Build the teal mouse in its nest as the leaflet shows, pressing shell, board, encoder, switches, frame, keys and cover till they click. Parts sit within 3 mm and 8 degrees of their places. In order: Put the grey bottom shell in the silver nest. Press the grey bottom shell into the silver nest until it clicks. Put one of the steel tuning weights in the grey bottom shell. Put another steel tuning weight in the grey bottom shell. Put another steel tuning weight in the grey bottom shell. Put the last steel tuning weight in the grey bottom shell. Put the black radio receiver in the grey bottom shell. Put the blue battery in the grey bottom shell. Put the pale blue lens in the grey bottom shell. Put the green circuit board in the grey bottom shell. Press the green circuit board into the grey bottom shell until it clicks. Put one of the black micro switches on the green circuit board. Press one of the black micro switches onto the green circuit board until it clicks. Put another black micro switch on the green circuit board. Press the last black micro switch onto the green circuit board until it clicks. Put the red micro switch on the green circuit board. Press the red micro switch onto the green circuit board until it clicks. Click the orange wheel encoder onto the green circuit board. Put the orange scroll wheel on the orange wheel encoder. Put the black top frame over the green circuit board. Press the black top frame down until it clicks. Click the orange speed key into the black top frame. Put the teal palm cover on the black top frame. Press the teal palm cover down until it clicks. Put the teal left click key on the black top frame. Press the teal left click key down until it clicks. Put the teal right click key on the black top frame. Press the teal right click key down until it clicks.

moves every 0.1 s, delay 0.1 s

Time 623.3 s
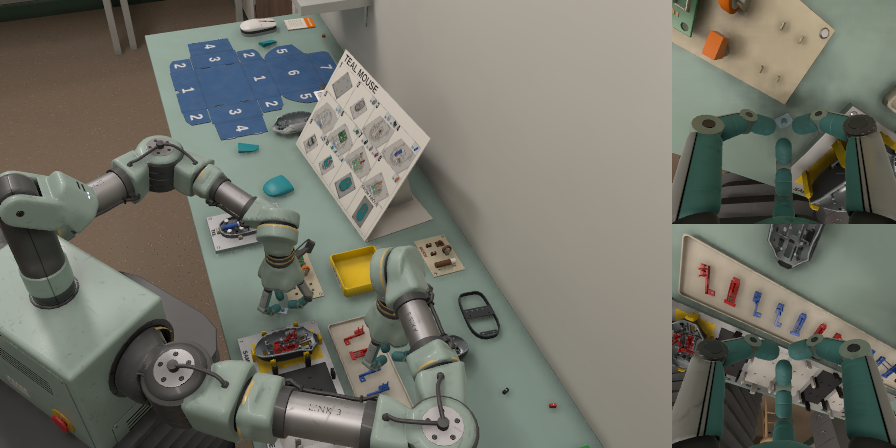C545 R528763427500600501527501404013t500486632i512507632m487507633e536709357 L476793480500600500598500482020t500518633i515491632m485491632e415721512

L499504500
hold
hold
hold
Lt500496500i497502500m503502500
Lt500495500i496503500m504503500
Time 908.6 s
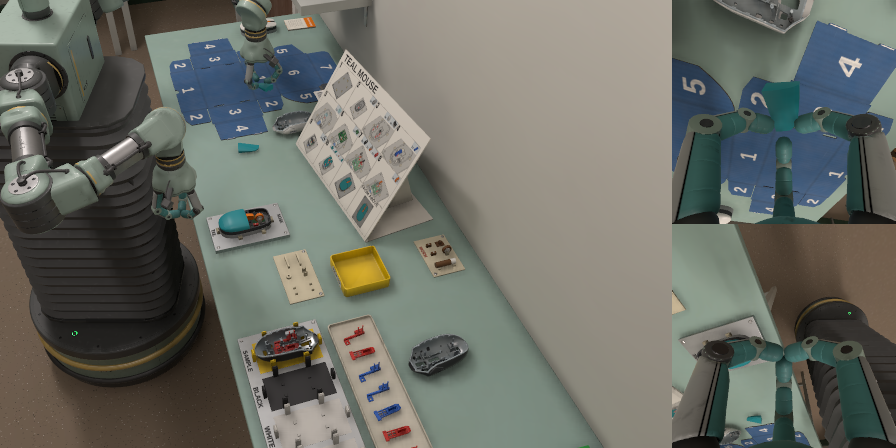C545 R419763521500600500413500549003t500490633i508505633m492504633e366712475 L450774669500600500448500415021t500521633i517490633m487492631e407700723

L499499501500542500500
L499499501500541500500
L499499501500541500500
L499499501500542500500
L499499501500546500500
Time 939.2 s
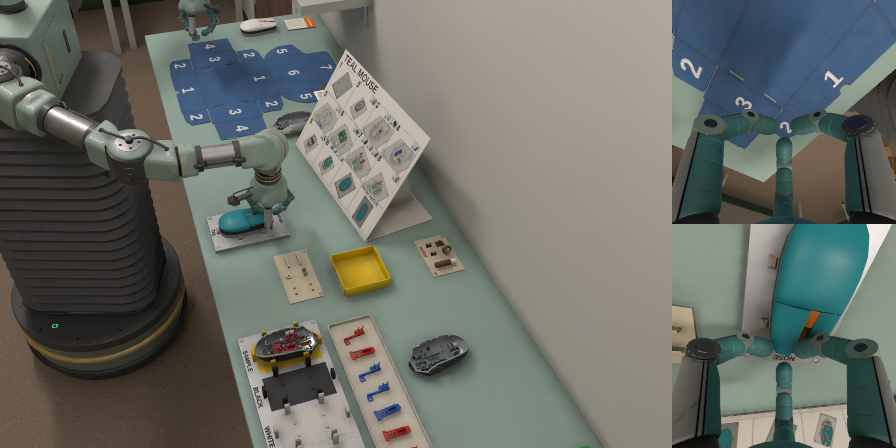C545 R465787544495599515497485599022t500479633i516510632m485508631e398725524 L402763716500600500492500400018t500517633i515492632m485492633e348702762

Rt500497499i504502500m497502500
Rt500496499m496502500
Rt500498500i504502501
Ri503502501m498501500
Ri503502501
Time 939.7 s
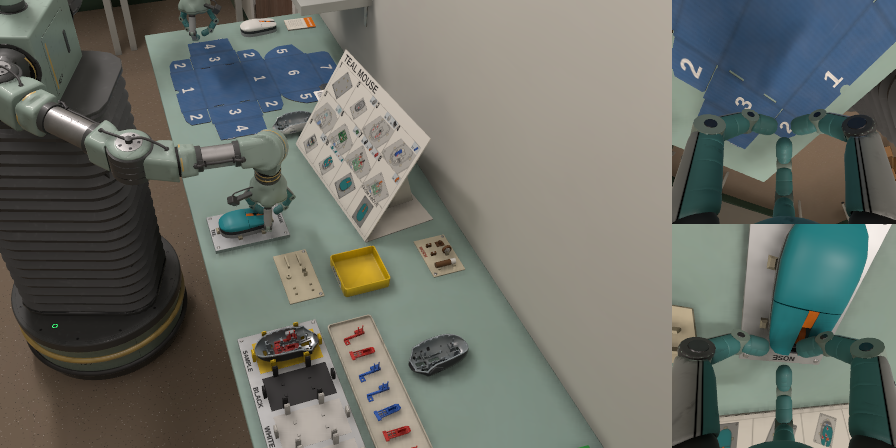C545 R465787544495599515497485599030t500475632i519512632m482510631e398725524 L402763716500600500492500400018t500517633i515492632m485492633e348702762

R494495497498500499500
R489490494495500498500
R485485492493500497500
R483483491492500497500i501500500m499501501e490496482
R482483491491500497500i500499500m498501501e490494483
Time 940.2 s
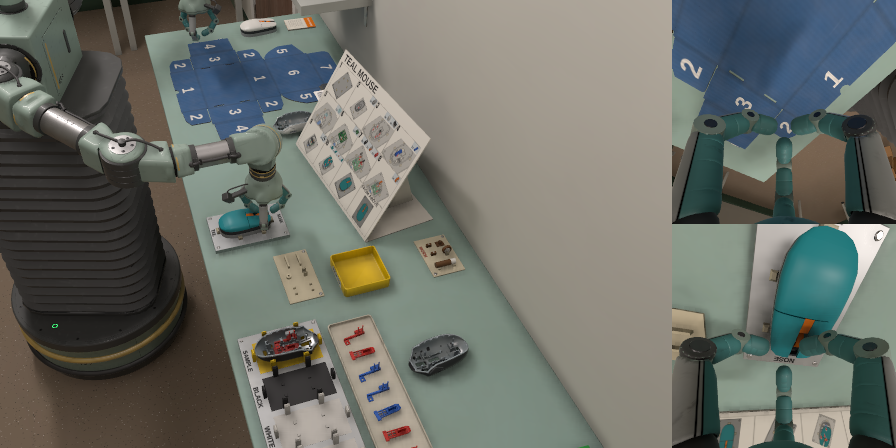C545 R462784543497599510496490599033t500475632i522514633m481511631e395724519 L402763716500600500492500400018t500517633i515492632m485492633e348702762

R483483491491500498500
R487487493m498501501
R492491496497500499500
hold
hold
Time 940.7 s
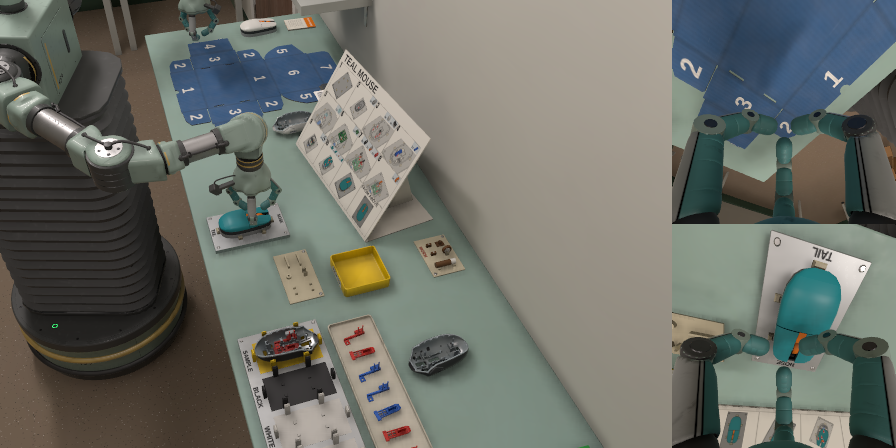C545 R457779540500600501496499600034t500475632i522513633m479512632e391721513 L402763716500600500492500400018t500517633i515492632m485492633e348702762

hold
Rt500497503i494496502m506497502
Rt500472510i489494503m493504507
Ri489494503m482510507
Rt500479506i489494502m479512506
Rt500491502i489494501m483510504
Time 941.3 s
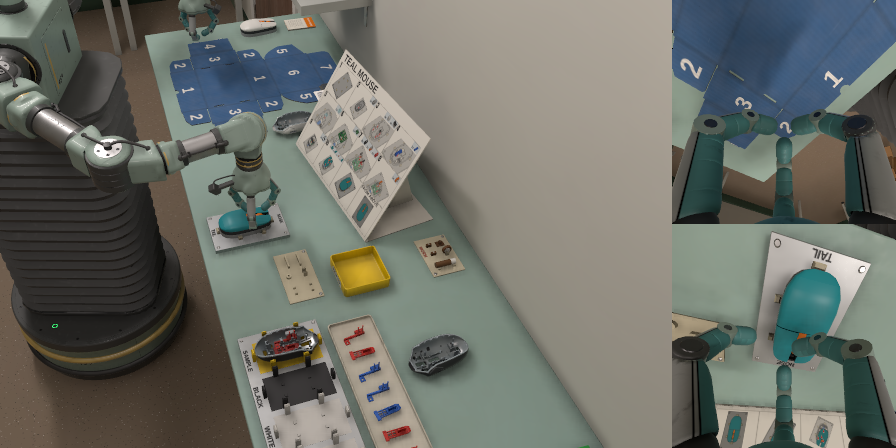C545 R457779540500600501496499600051t500450642i512507636m469518639e391721513 L402763716500600500492500400018t500517633i515492632m485492633e348702762

Ri489493501m488507504
Rt500498501i492495502m491505504
Rt500497502i497498504m492505503
Rt500494502i502501505m492505502
Rt500492502i505503507m493504502
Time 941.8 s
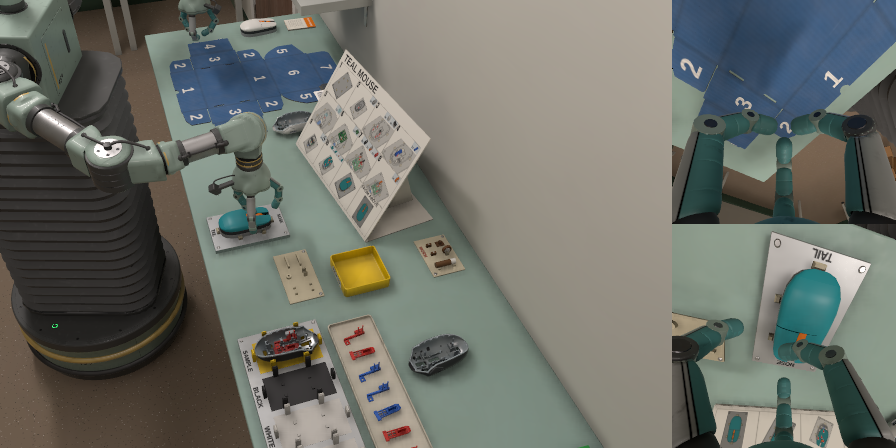C545 R457779540500600501496499600061t500443645i502501641m451528645e391721513 L402763716500600500492500400018t500517633i515492632m485492633e348702762

hold
Ri503502503
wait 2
R499501499499501500500
R500503499
R500505500
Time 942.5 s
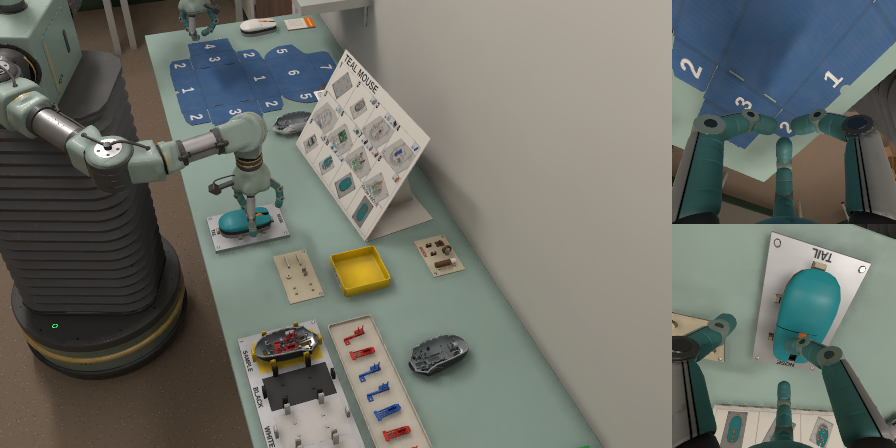C545 R457779540500600500496500600075t500436646i507504647m445532647e391721513 L402763716500600500492500400018t500517633i515492632m485492633e348702762

R500505500
R499505500
R499503500
R499503500
R499504500
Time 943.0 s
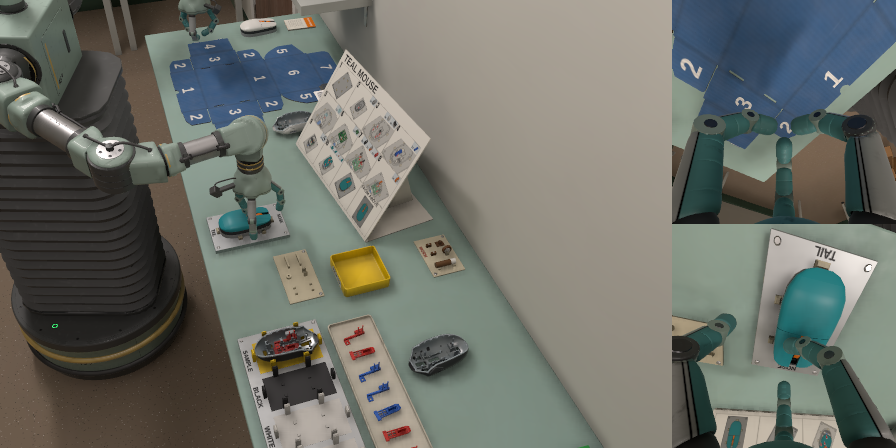C545 R457782540500600500497500600074t500436646i507504646m445532647e391722513 L402763716500600500492500400018t500517633i515492632m485492633e348702762

R499505499
R499506499i502502502
R499507499i504503503
R499508499i507504505
Ri510506506
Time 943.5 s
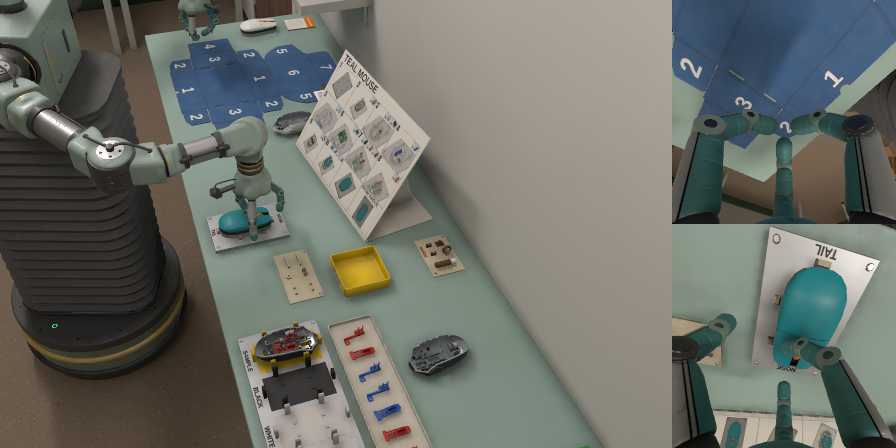C545 R457783540500600500497500600072t500436647i504502644m445532647e391723514 L401763716500600500492500400018t500517633i515492632m485492633e348702762

Ri514509508
R497503499i517512509
R497501499i520515509
R497498499i523517509
R496495500i524518509
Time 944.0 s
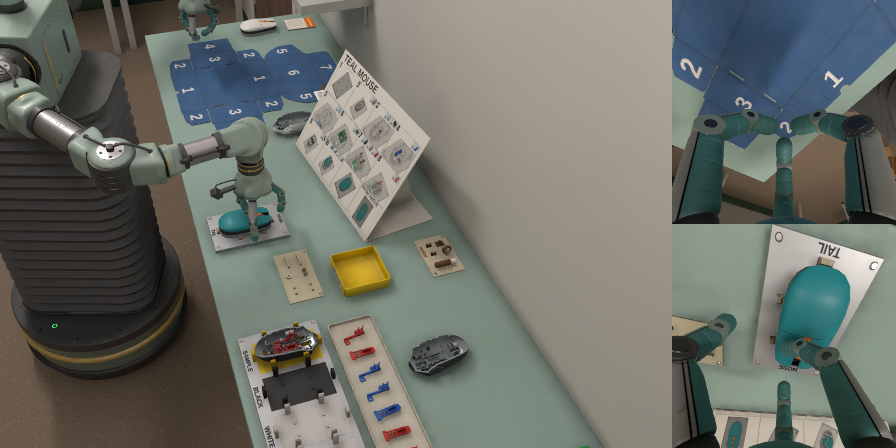C545 R458782539501600499497501600073t500436647i505503646m445532647e391723513 L402763716500600500492500400018t500517633i515492632m485492633e348702762

R496495501i525517509
Ri523515507
Ri518509505
Ri512503503
Ri510503503
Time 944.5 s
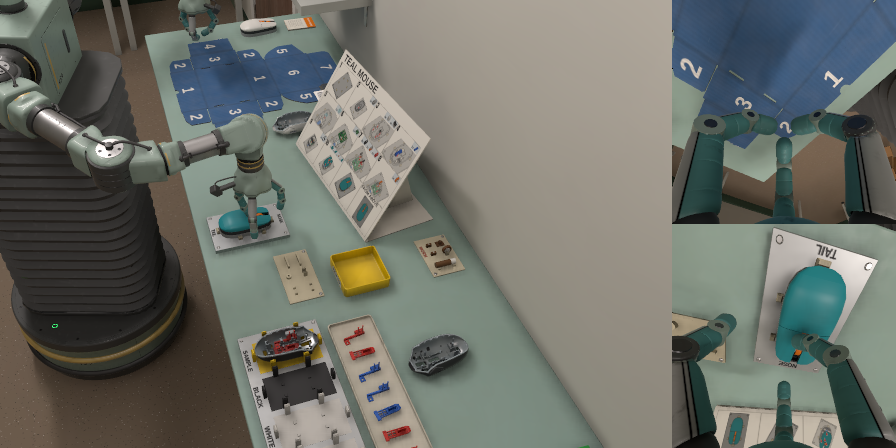C545 R457780540500600500497500600081t500436647i515510650m445532647e391721513 L401763716500600500492500400018t500517633i515492632m485492633e348702762

hold
R497501499t500514500i518509490m507496500
R497497499t500518500m510494500
R496489499500499500500t500516500i517509493m510494500
R494477499500498500500t500512496i508504497m510494500
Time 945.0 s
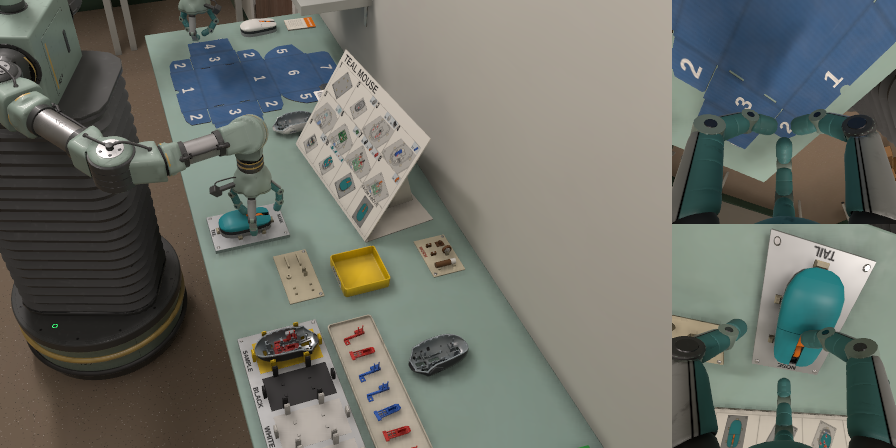C545 R457781540500600500497500600076t500450647i528516642m452528647e391722513 L402763716500600500492500400018t500517633i515492632m485492633e348702762

R486468497500495500500t500508495m510494498
R475461495500491500500m510494494
R460461490500485500500t500504499i495498498m505497500
R445467487500479500500t500516494i483491493m518490497
R433476484500475500500t500503498i497499499m504498499
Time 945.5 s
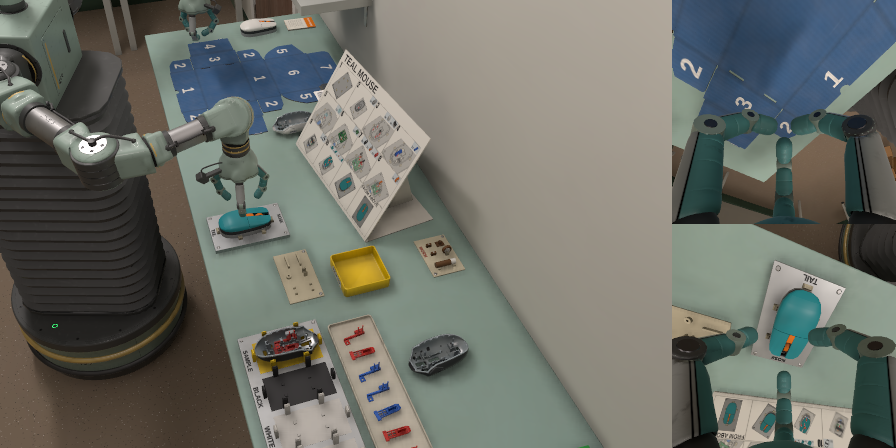C545 R448768538500600499485501599060t500462642i530517639m465520644e387715507 L402763716500600500492500400018t500517633i515492632m485492633e348702762

R426486483500472501500t500508497i492495497m514492494
R427493483500473501500t500492501i510506503m494503496
R434497485501475501500
R447498489501480501500
R462499492500485501500i504502501
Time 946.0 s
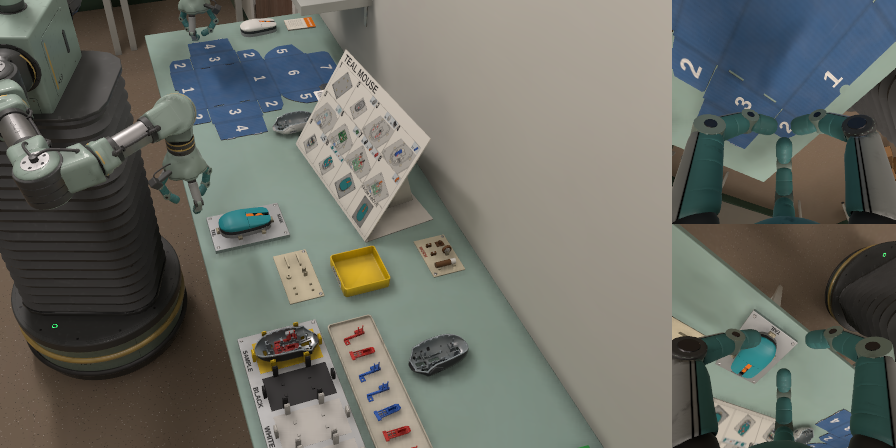C545 R419763531501600500448501586057t500463640i531518639m469518639e363711488 L401763716500600500492500400018t500517633i515492632m485492633e348702762

R476499496500491501500
hold
R495499499
hold
hold
hold
